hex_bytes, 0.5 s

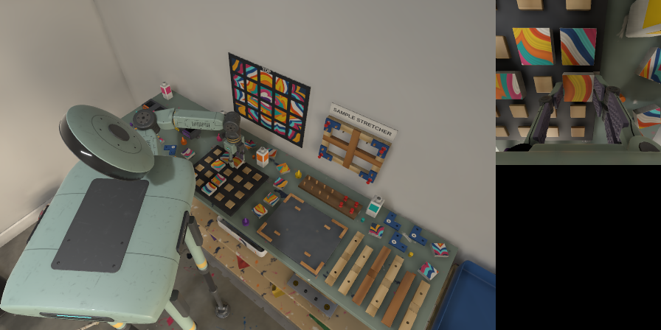R -103 1118 957, 0 100 0, 64 0 77, 49. Base. Camera 1162, -3 77 64, 100 4 0

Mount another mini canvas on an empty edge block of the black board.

7FF802868800800800A79800800800
